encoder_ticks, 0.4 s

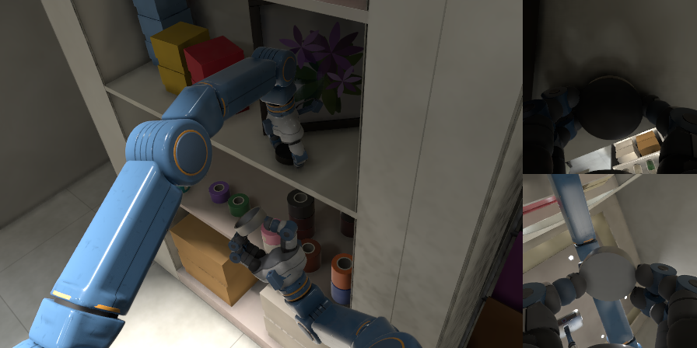R joints -8 100 26 69 88 97 41, 409 258 42, -9 61 79, -54 64 -55, 44, tips 0 -34 108, 14 33 110, -14 33 110. L joints 16 56 -3 38 -14 74 54, 634 394 24, 11 -2 -99, -34 -94 -2, 58, tips 0 42 116, 15 -38 117, -16 -39 117. Torso joints 259. Camera 107 -182 647, 45 60 -66, 73 -67 -10
1960,3189,2342,2829,3052,3156,2513,44,0,-34,108,14,33,110,-14,33,110,2229,2688,2016,2479,1884,2894,2664,58,0,42,116,15,-38,117,-16,-39,117,259

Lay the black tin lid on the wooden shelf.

1960,3189,2342,2829,3052,3155,2513,29,0,-20,100,13,20,104,-14,21,105,2230,2689,2016,2479,1884,2894,2664,63,0,45,115,15,-42,117,-15,-42,117,259
